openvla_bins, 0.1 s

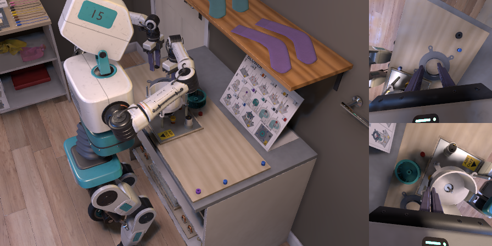R -43 -179 1912, 0 72 69, -72 48 -50, 4. L -157 -306 2055, 0 72 69, 51 -59 62, 45. Base. Camera 2142, 0 -72 -69

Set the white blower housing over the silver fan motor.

128 129 129 128 128 128 0 128 128 128 128 128 128 90 128 128 128
